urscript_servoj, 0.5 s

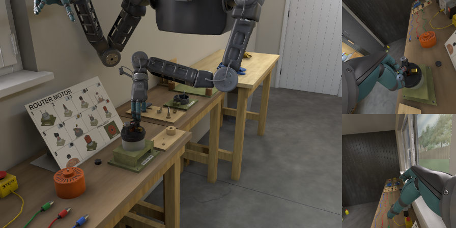R joints 7 27 28 142 49 -78 44, 475 -318 1426, 56 55 -62, 83 -40 39, 96, tips 15 -12 123, 21 106 124, 4 106 125, -13 107 122. L joints 16 -2 -70 97 -24 -109 93, 347 -86 1023, 1 -1 -100, -86 -51 0, 18, tips 15 -28 124, 23 -62 125, 6 -60 126, -10 -40 66. Torso joints 756. Base. Camera 1327 596 1548, -81 -43 -40, -47 88 -1
servoj([0.1148, 0.4682, 0.4944, 2.4719, 0.8490, -1.3559, 0.7765]) # right
rq_move(0) # right
set_thumb([0.015, -0.012, 0.123]) # right
set_index([0.021, 0.106, 0.124]) # right
set_middle([0.004, 0.106, 0.125]) # right
set_ring([-0.013, 0.107, 0.122]) # right
servoj([0.2807, -0.0406, -1.2250, 1.6869, -0.4148, -1.9002, 1.6164]) # left
rq_move(207) # left
set_thumb([0.015, -0.028, 0.124]) # left
set_index([0.023, -0.062, 0.125]) # left
set_middle([0.006, -0.060, 0.126]) # left
set_ring([-0.010, -0.040, 0.066]) # left
set_torso([0.756])
set_base([0.000, 0.000, 0.0000])

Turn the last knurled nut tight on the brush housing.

servoj([0.1140, 0.4675, 0.4944, 2.4722, 0.8488, -1.3555, 0.7762]) # right
servoj([0.3462, 0.1368, -1.2947, 1.8475, -0.2661, -1.6575, 1.3235]) # left
rq_move(255) # left
set_thumb([0.016, -0.039, 0.121]) # left
set_index([0.023, -0.055, 0.123]) # left
set_middle([0.006, -0.053, 0.123]) # left
set_ring([-0.010, -0.040, 0.064]) # left
